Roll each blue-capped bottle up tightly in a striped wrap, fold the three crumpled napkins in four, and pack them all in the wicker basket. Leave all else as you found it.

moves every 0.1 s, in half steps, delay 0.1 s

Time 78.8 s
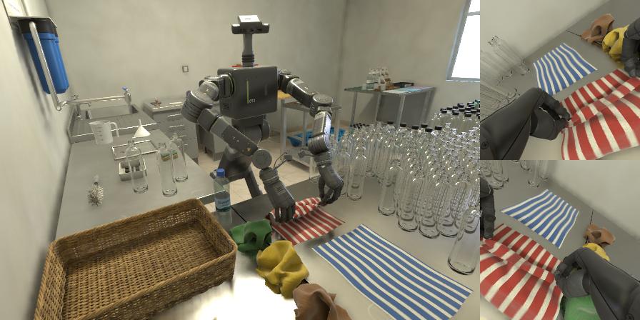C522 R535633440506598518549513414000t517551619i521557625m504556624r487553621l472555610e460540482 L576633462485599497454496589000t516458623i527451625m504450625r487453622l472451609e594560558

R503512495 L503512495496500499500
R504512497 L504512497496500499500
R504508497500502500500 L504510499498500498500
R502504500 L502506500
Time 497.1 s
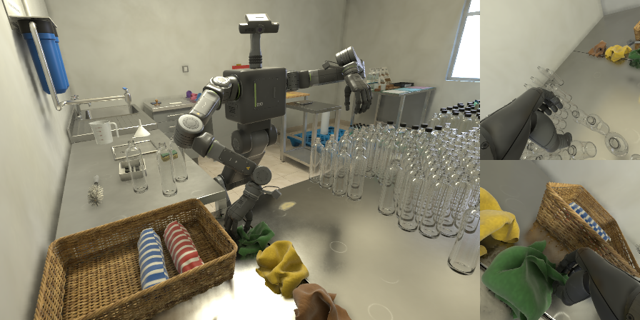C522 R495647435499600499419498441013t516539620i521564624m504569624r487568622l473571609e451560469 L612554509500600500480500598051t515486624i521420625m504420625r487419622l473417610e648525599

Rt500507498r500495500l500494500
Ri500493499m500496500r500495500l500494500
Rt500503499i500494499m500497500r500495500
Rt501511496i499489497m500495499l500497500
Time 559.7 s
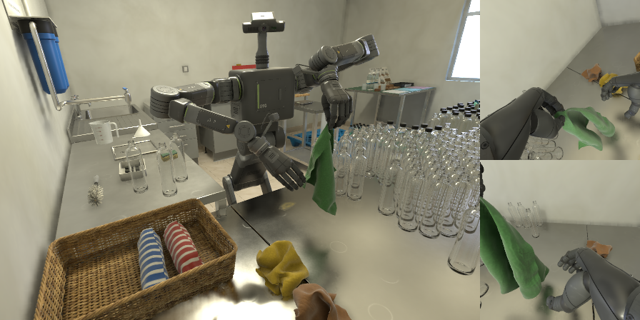C522 R542595441555579529541506409063t515508624i521585625m504585625r487586622l473588609e433533472 L572554453500600500478500597000t516452620i522440626m504443624r487446622l472445609e626499530

L505496503498524500500
L504496501500528500500e516508509
L504494501500530500500
L504494501500530500500
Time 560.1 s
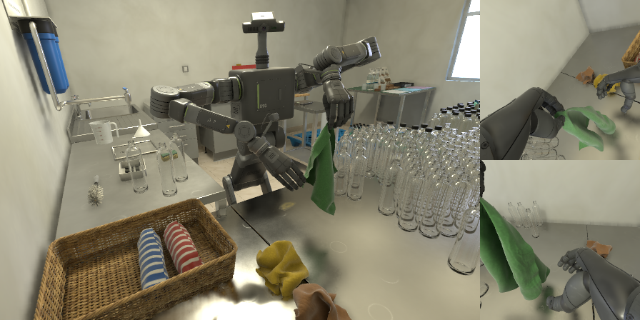C522 R542594441555579529541506409063t515508624i521585625m504585625r487586622l473588609e433533472 L572554453500600500493500600000t516452620i522440626m504443624r487446622l472445609e629501532

L502496502500532500500
L502496502500532500500
L504496501498532500500
L504494501498532502500
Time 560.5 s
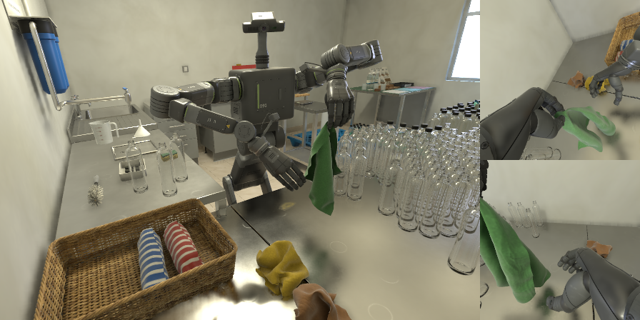C522 R542595441555579529541506409063t515508624i521585625m504585625r487586622l473588609e433533472 L572553452500600500515500599000t516452620i522440626m504443624r487446622l472445609e632504533

L502494502500532502500
L502496502500530500500
L502496502500530500500
L502496502500532500500
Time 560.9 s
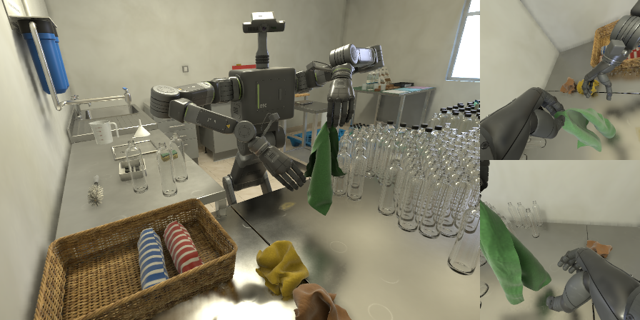C522 R542595441555579529541506409063t515508624i521585625m504585625r487586622l473588609e433533472 L573553452500600500536500593000t516452620i522440626m504443624r487446622l472445609e634509533

L504494501500532500500e501514496
L504496501500532500500
L504494501500532500500
L502496502500530500500
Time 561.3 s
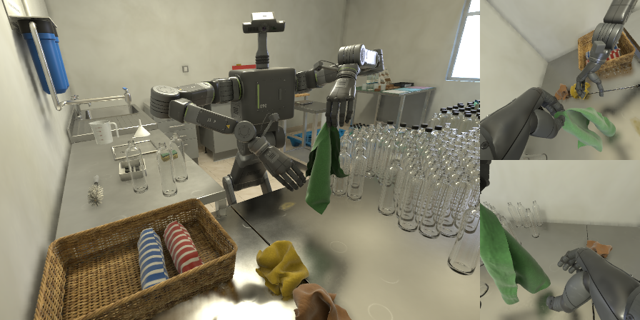C522 R542595441555579529541506409063t515508624i521585625m504585625r487586622l473588609e433533472 L573552451500600500556500583000t516451620i522440626m504443624r487446622l472445609e635512533

L502496502500526500500
L502496502500520500500
L502496502500514500500
L501496504498508502500
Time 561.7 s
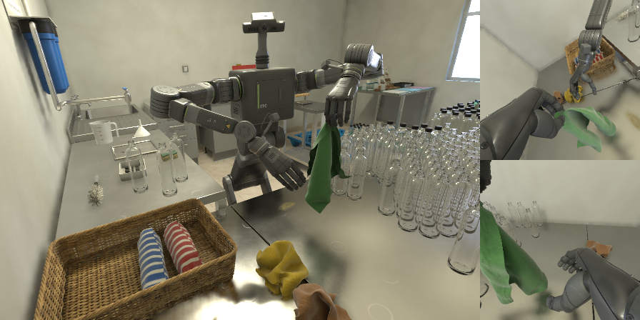C522 R542595441555579529541506409063t515508624i521585625m504585625r487586622l473588609e433533472 L574552451500600500570500571000t515451620i522440626m504443624r487446622l472445609e634516531

L501498504
L503498504500500500500
hold
hold
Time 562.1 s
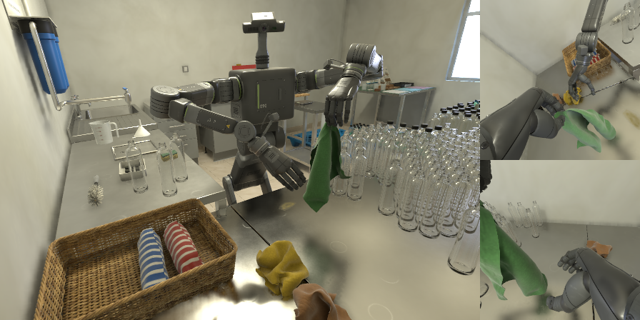C522 R542594441555579529541506409063t515508624i521585625m504585625r487586622l473588609e433533472 L574552451500600500573500569000t515451620i522440626m504443624r487446622l472445609e635517531

hold
hold
L501498504
hold
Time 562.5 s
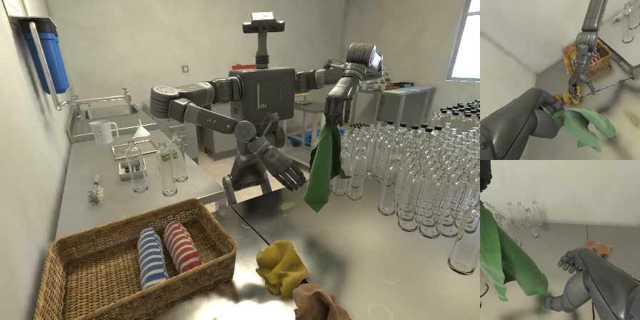C522 R542595441555579529541506409063t515508624i521585625m504585625r487586622l473588609e433533472 L574552451500600500572500569000t515451620i522440626m504443624r487446622l472445609e634517530

hold
hold
hold
hold
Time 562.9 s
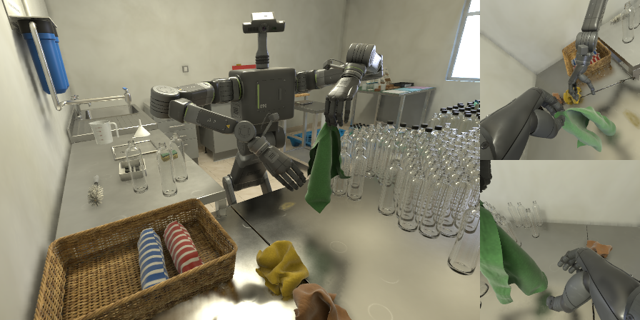C522 R542595441555579529541506409063t515508624i521585625m504585625r487586622l473588609e433533472 L574552451500600500572500569000t515451620i522440626m504443624r487446622l472445609e634517530

hold
hold
R502500512t500501500i500499500m500499500l500499500
R504502522502502498500t500502500i500498500m500498500r500498500l500498500
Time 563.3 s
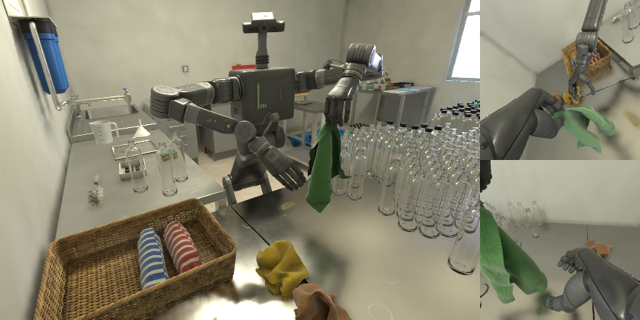C522 R542595441555579529541506409063t515508624i521585625m504585625r487586622l473588609e433533472 L574552451500600500572500569000t515451620i522440626m504443624r487446622l472445609e634517530

R507504533504502497500t500505500i500497500m500499500
R506504542504504497500t500502500m500498500l500498500
R508508551505504497500t500503500i500498500r500498500
R511508553505504495500t501509500i500495500m500496500r500497500l500498500
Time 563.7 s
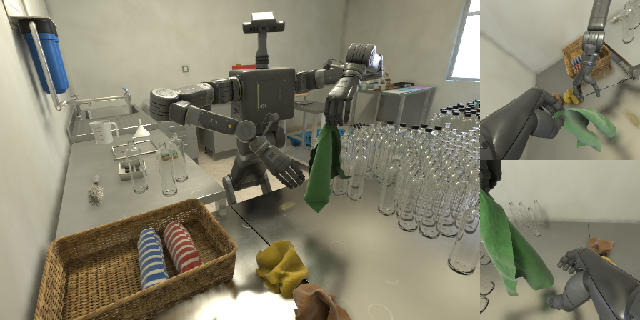C522 R543596448556577530539507408057t515511624i521583625m504584625r487584622l473585609e432536473 L574552451500600500572500569000t515451620i522440626m504443624r487446622l472445609e634517531

R511508553505502497500t500501500i500499500m500499500
R508508547505502497500t500506500i500496500m500497500l499498500
R506506538504502497500t500497500i500501500m500499500
R506504527504502497500t500498500
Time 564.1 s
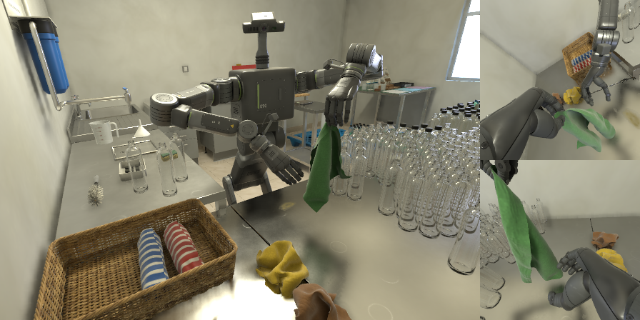C522 R545598457559574532537510408048t515517625i521579625m504581625r487581622l473583609e431540473 L574552451500600500572500569000t515451620i522440626m504443624r487446622l472445609e634517530

R504500518
hold
R501498504
hold
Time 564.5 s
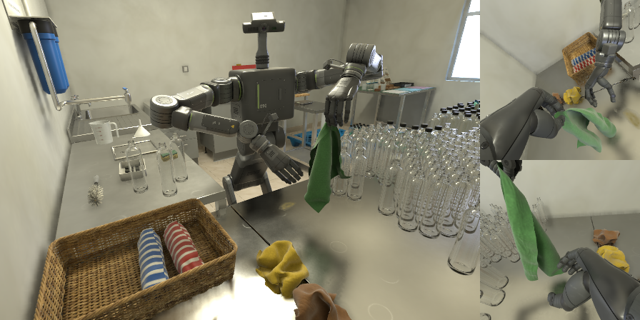C522 R545598460560573532537510408052t515514625i521580625m504580625r487581622l472583609e431542474 L574552451500600500572500569000t515451620i522440626m504443624r487446622l472445609e634517530

hold
hold
hold
R503500504
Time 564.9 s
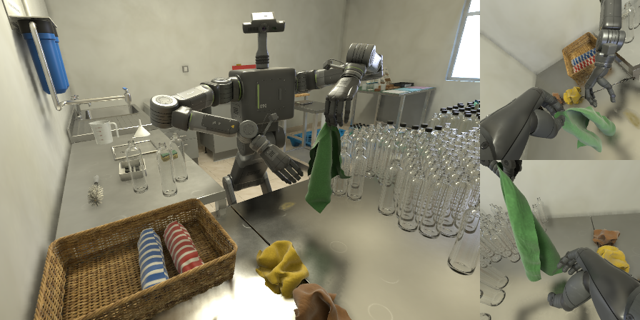C522 R545598460560573532537510408052t515514625i521580625m504580625r487581622l472583609e431542474 L574552451500600500572500569000t515451620i522440626m504443624r487446622l472445609e634517530

hold
hold
hold
R504498501498496500500i500499500r500499500
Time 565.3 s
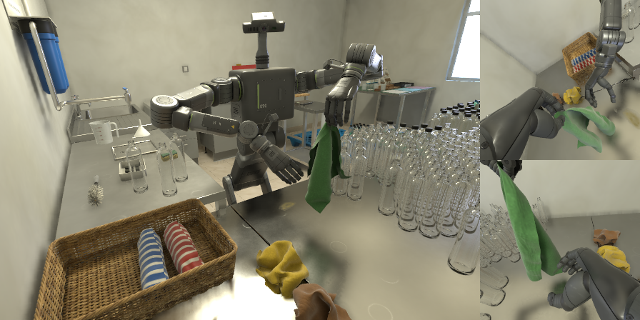C522 R545598460560573532537510408052t515514625i521580625m504580625r487581622l472583609e431542474 L574552451500600500572500569000t515451620i522440626m504443624r487446622l472445609e634517530

R508500498496492499500r500498500l500499500e509494494
R514502497493486497500t500505500i500498500m500498500e513492491
R518504496491480496500t500502500i500498500r500498500l500498500e516490489
R524506497491476496500t500504500i500498500r500498500l500498500
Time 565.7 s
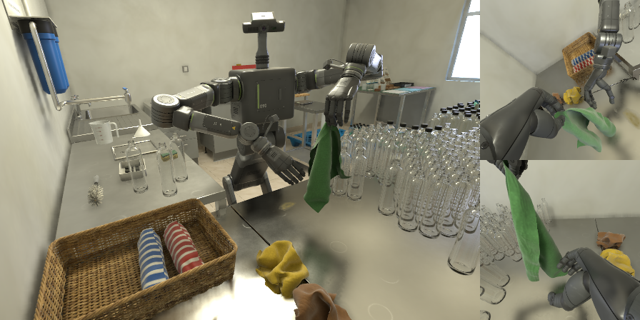C522 R547599459559574534543507410048t515516625i521579625m504579625r487580622l472582609e432541473 L574552451500600500572500569000t515451620i522440626m504443624r487446622l472445609e634517530

R526508497491476494500t500510498i500494499m500497499r500496500l500496500
R529508500491476494500t500500499i500499500m500499500
R531508504491478496500t500506499i500496500m500497500r500497500l500497500
R535508509493486497500t500498501i500499501
